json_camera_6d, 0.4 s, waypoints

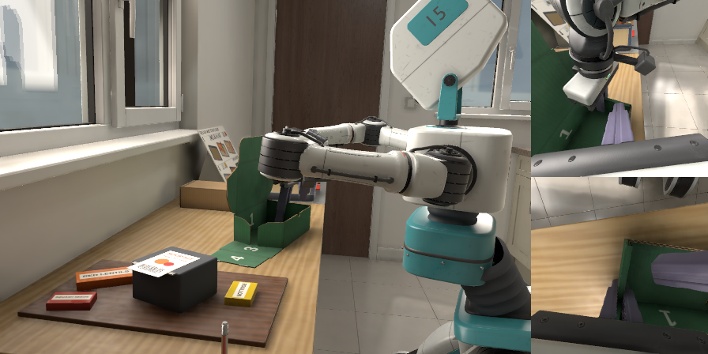R 47 132 1435, -19 96 22, -41 13 -90, 9. L 110 56 1356, -3 52 85, 100 -1 4, 0. Base. Camera 1163, 3 -99 -16
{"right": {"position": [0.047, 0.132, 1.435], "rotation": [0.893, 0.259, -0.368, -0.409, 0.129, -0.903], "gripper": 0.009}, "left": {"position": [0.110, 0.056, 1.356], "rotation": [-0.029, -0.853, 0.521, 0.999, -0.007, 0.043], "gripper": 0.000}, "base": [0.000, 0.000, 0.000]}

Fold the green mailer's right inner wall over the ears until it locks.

{"right": {"position": [0.047, 0.148, 1.439], "rotation": [0.894, 0.246, -0.375, -0.414, 0.131, -0.901], "gripper": 0.005}, "left": {"position": [0.117, 0.061, 1.388], "rotation": [-0.029, -0.858, 0.513, 0.999, -0.008, 0.043], "gripper": 0.000}, "base": [0.000, 0.000, 0.000]}
